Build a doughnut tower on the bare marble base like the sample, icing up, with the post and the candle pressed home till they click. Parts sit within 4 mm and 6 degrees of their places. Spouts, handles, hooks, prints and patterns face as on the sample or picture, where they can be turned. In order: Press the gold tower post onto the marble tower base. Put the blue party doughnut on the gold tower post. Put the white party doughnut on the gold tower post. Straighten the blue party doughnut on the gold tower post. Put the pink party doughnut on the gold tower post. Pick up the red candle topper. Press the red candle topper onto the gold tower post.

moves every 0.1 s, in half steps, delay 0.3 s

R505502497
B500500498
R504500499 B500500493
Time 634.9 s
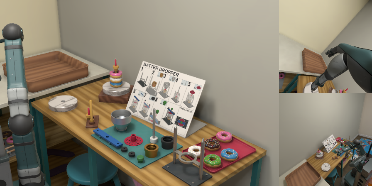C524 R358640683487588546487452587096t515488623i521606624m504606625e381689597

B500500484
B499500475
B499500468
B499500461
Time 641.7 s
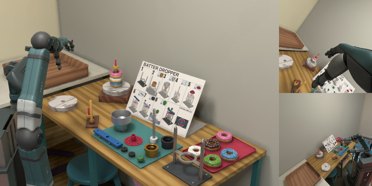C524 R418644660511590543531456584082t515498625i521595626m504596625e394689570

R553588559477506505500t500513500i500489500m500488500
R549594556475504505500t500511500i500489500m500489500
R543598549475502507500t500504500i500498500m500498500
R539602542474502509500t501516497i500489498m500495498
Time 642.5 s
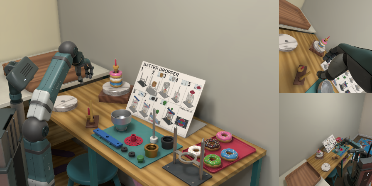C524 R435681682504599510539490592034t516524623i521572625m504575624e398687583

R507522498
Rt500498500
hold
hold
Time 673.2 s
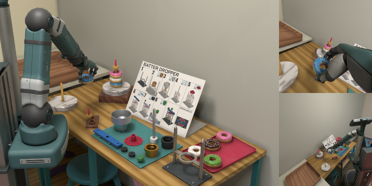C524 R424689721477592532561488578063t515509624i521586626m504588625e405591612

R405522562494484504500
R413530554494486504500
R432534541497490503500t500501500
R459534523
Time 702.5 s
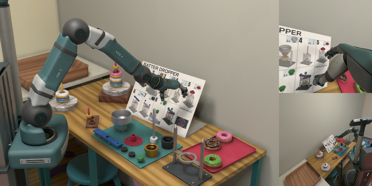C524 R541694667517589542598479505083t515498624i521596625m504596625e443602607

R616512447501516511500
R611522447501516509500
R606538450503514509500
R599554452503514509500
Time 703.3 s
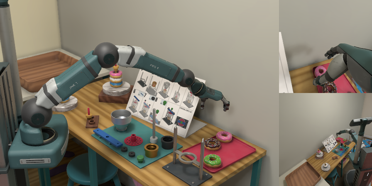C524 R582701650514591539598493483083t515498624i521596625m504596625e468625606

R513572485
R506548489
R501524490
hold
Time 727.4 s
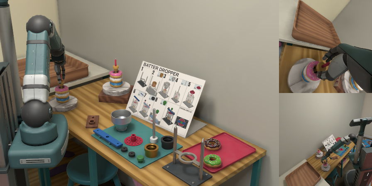C524 R392702743500600500498500600042t515518624i522575625m504576626e398604636

R501466498504500499500m500507500
R499440497506500500500i500504500
R501420492508500501500t500498500
R500410473513500500500
R503412451516500501500
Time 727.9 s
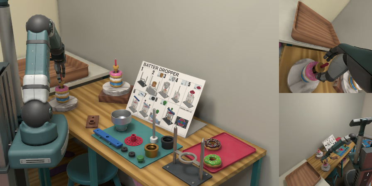C524 R392699743500600501498499600056t515511624i521583625m504583625e398602635

R504432430519500500500
R504458422516500501500
R504478434513500500500
R501486456508500501500
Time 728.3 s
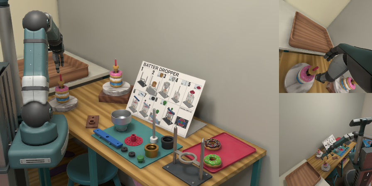C524 R392682738500599510498490599059t515510624i521584625m504584625e399595622

R501494477
R501498492502500501500
R501500498
R501500498500500500500
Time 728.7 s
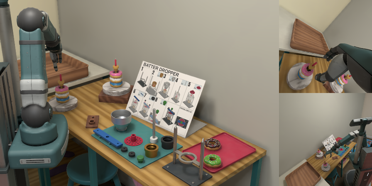C524 R393675726500598520498480598059t515510624i521584625m504584625e399590606

hold
hold
hold
hold
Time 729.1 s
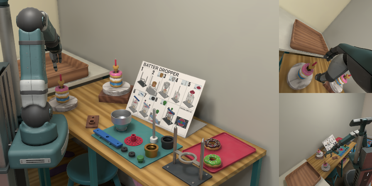C524 R393675725500598521498479598059t515510624i521584625m504584625e399589605

hold
hold
hold
hold
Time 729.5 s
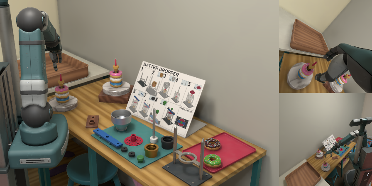C524 R393675725500598521498479598059t515510624i521584625m504584625e399589605

hold
hold
hold
hold
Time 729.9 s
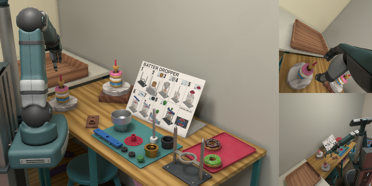C524 R393675725500598521498479598059t515510624i521584625m504584625e399589605

done
